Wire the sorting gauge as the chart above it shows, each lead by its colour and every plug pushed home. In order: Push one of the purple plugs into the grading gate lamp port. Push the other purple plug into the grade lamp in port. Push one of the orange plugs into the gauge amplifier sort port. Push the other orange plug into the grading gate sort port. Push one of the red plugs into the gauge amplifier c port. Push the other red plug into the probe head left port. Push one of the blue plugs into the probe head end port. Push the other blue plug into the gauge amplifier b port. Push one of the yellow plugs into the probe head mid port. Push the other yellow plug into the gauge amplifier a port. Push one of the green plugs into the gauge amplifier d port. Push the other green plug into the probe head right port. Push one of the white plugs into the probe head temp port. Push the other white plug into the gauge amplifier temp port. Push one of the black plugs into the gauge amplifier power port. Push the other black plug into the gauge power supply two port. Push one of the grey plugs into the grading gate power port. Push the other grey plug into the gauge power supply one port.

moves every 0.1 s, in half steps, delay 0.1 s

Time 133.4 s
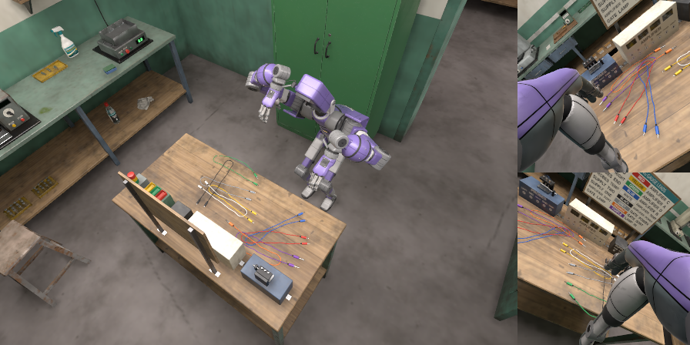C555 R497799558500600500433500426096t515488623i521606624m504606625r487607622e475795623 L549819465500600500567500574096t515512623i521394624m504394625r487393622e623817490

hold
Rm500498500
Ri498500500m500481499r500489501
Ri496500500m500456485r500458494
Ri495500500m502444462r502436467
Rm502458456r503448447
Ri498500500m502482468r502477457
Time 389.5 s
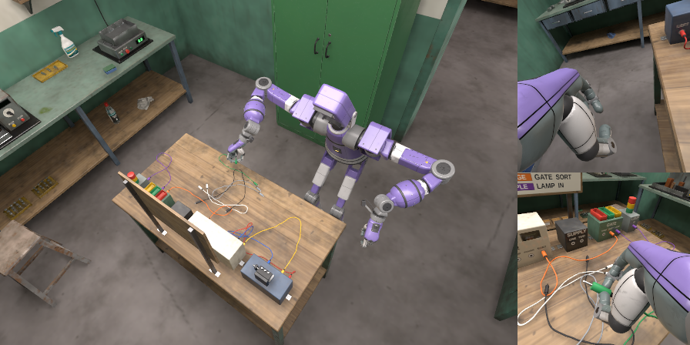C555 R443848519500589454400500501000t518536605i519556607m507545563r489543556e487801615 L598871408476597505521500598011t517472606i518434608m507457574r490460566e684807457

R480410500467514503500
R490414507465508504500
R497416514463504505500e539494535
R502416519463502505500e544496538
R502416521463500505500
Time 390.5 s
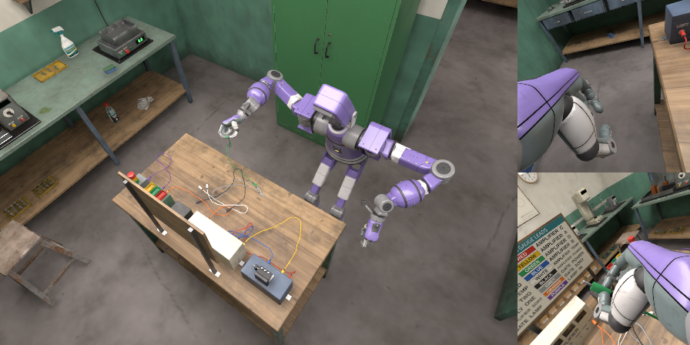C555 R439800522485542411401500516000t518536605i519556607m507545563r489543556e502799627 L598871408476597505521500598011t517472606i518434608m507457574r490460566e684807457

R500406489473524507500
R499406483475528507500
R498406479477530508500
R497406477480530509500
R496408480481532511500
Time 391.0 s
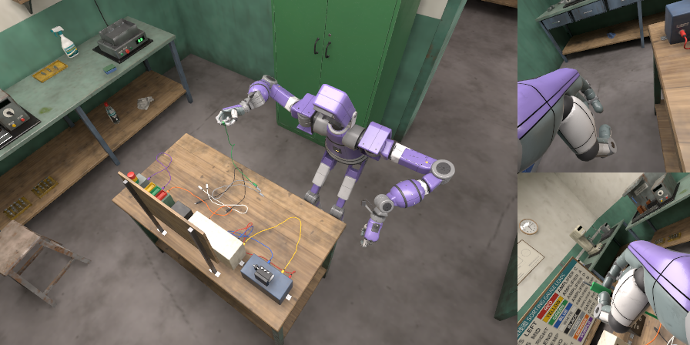C555 R438774519464518409407500537000t518536605i519556607m507545563r489543556e491802618 L598871408476597505521500598011t517472606i518434608m507457574r490460566e684807457

R495410483481532511500e412520372
R494412487481532512500e428506372
R494414492484532513500e447488381
R495416498484532513500e463478394
R494416502485534515500e474470404
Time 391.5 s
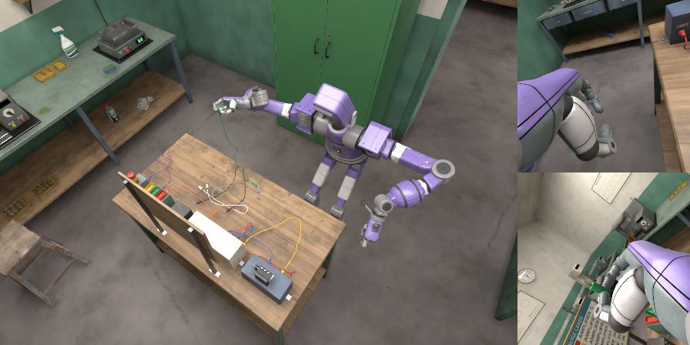C555 R435749516439499421421500561000t518536605i519556607m507545563r489543556e471804588 L598871408476597505521500598011t517472606i518434608m507457574r490460566e684806457

R492416508485534515500e488464420 Le498496501
R490418511487532516500e495464433
R490414513488532518500e501458441
R492410512488532518500
R495404509488530518500
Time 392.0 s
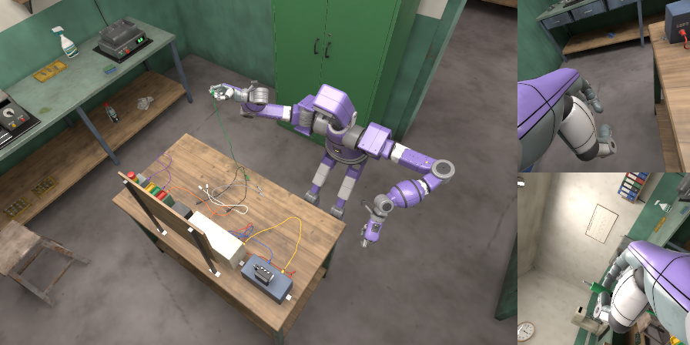C555 R433726520420480443442500582000t518536605i519556607m507545563r489543556e467795567 L598871408476597505521500598011t517472606i518434608m507457574r490460566e684806457

R498400501492526517500
R504398494495520513500e525434446
R508398488497514508500e533428451
R512398482498506505500
R513402475
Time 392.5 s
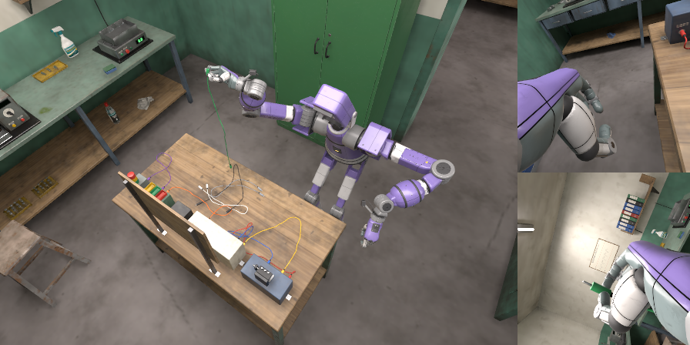C555 R432698520413467463461501592000t518536605i519556607m507545563r489543556e473778552 L598871408476597505521500598011t517472606i518434608m507457574r490460566e684806457

R513416475t503517491i504481486
R510438483501500502500
R505466491
hold
hold
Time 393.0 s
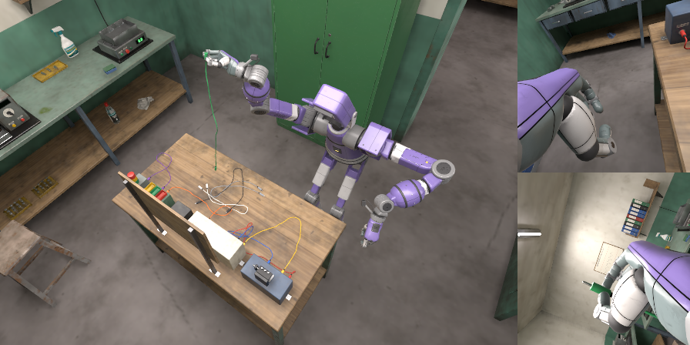C555 R435679516413466464461500592000t518536605i519555607m507545563r489543556e484764541 L598871408476597505521500598011t517472606i518434608m507457574r490460566e684806457

hold
hold
hold
hold
hold
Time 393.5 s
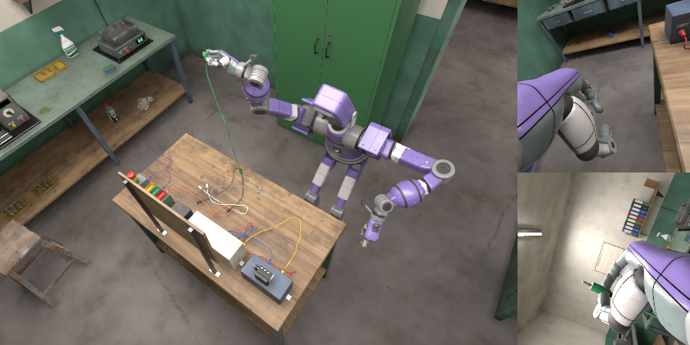C555 R435679516413466464461500592000t518536605i519555607m507545563r489543556e484764541 L598871408476597505521500598011t517472606i518434608m507457574r490460566e684806457

hold
hold
hold
hold
hold
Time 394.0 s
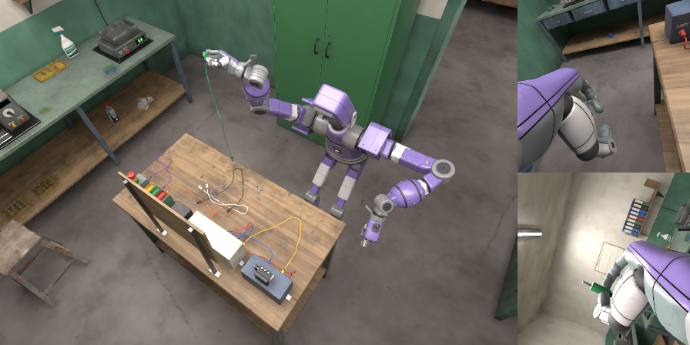C555 R435679516413466464461500592000t518536605i519555607m507545563r489543556e484764541 L598871408476597505521500598011t517472606i518434608m507457574r490460566e684806457

hold
hold
hold
hold
hold
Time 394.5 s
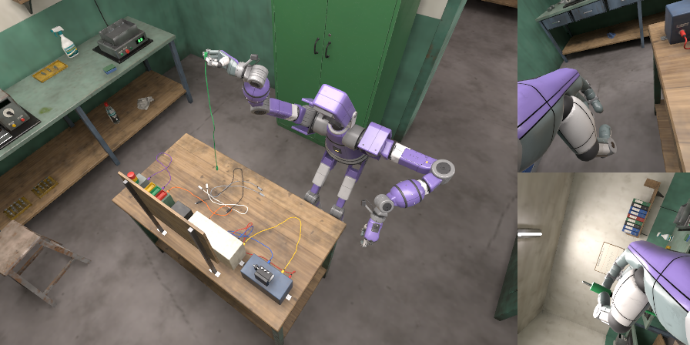C555 R435679516413466464461500592000t518536605i519555607m507545563r489543556e484764541 L598871408476597505521500598011t517472606i518434608m507457574r490460566e684806457

hold
hold
hold
hold
hold
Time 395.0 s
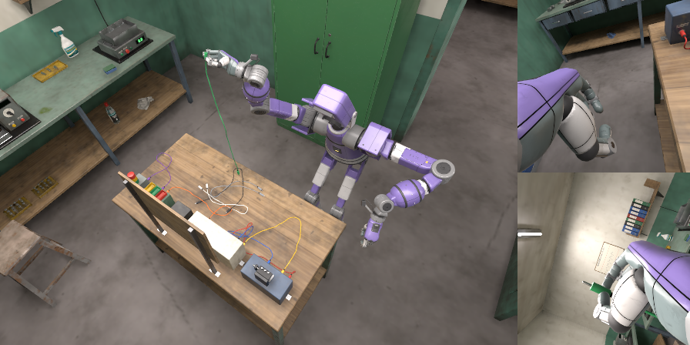C555 R435679516413466464461500592000t518536605i519555607m507545563r489543556e484764541 L598871408476597505521500598011t517472606i518434608m507457574r490460566e684806457

hold
hold
hold
hold
hold
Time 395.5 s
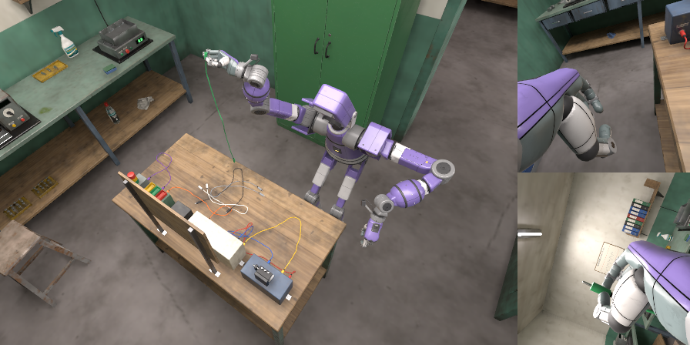C555 R435679516413466464461500592000t518536605i519555607m507545563r489543556e484764541 L598871408476597505521500598011t517472606i518434608m507457574r490460566e684806457

hold
hold
hold
hold
hold
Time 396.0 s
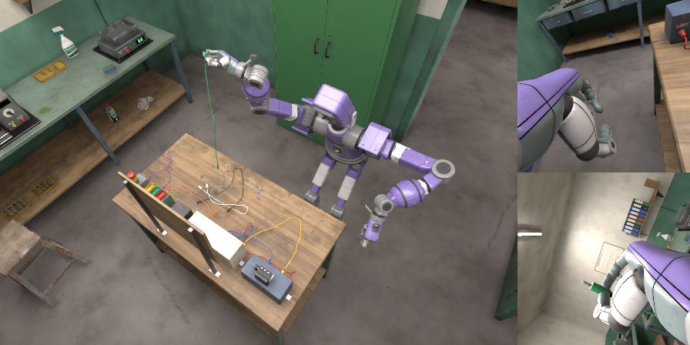C555 R435679516413466464461500592000t518536605i519555607m507545563r489543556e484764541 L598871408476597505521500598011t517472606i518434608m507457574r490460566e684806457

hold
hold
hold
hold
hold
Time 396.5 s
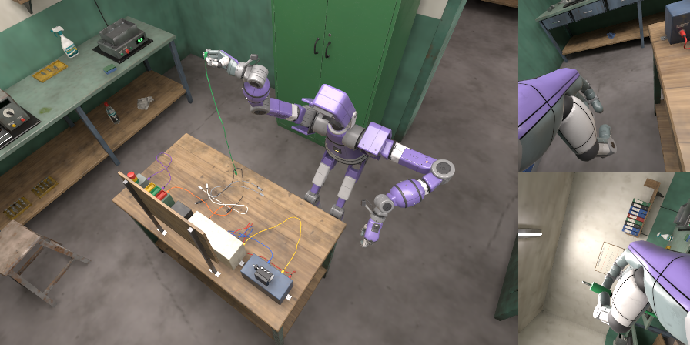C555 R435679516413466464461500592000t518536605i519555607m507545563r489543556e484764541 L598871408476597505521500598011t517472606i518434608m507457574r490460566e684806457

hold
hold
hold
hold
hold
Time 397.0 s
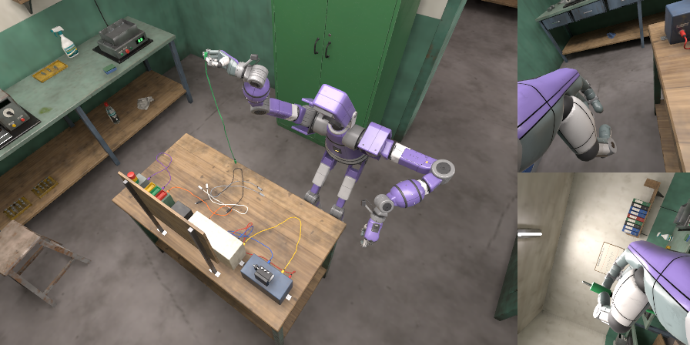C555 R435679516413466464461500592000t518536605i519555607m507545563r489543556e484764541 L598871408476597505521500598011t517472606i518434608m507457574r490460566e684806457

hold
hold
hold
hold
hold
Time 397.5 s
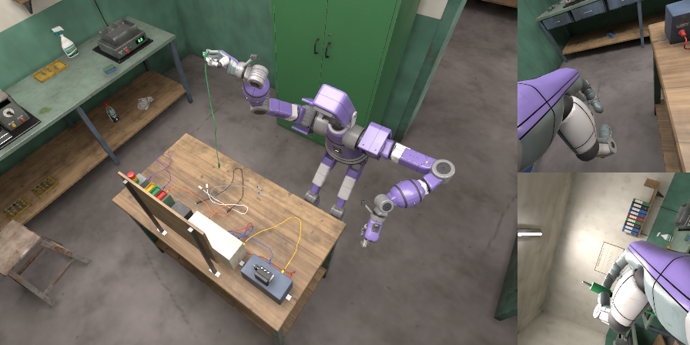C555 R435679516413466464461500592000t518536605i519555607m507545563r489543556e484764541 L598871408476597505521500598011t517472606i518434608m507457574r490460566e684806457

hold
hold
hold
hold
hold
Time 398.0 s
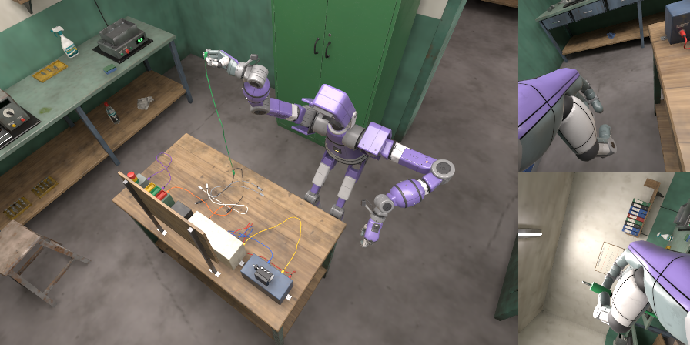C555 R435679516413466464461500592000t518536605i519555607m507545563r489543556e484764541 L598871408476597505521500598011t517472606i518434608m507457574r490460566e684806457

hold
hold
hold
hold
hold
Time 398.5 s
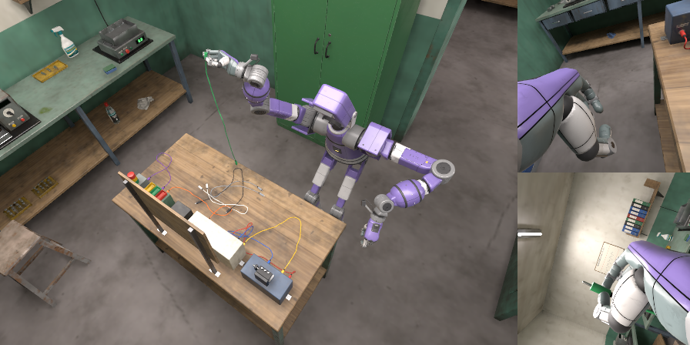C555 R435679516413466464461500592000t518536605i519555607m507545563r489543556e484764541 L598871408476597505521500598011t517472606i518434608m507457574r490460566e684806457

hold
hold
hold
hold
hold
